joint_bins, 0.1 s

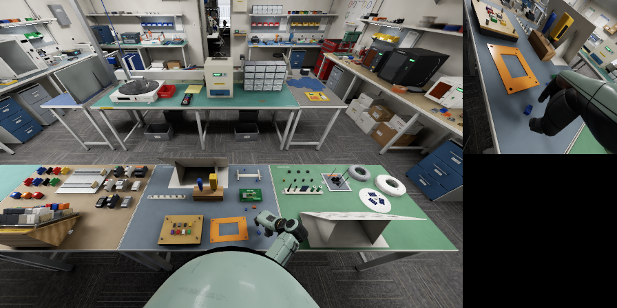R joints 46 -3 103 37 -94 -78, 417 -166 50, 0 1 -100, 79 61 0, 27, tips 19 24 148, 20 88 150, 8 52 89, -14 48 80. Torso joints 750. Base. Head 0 45. Camera 111 0 933, 71 0 -71, 0 -100 0

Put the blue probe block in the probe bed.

128 128 127 128 128 128 60 128 128 128 128 128 128 128 128 128 128 128 128 128 128 128 128 128 128
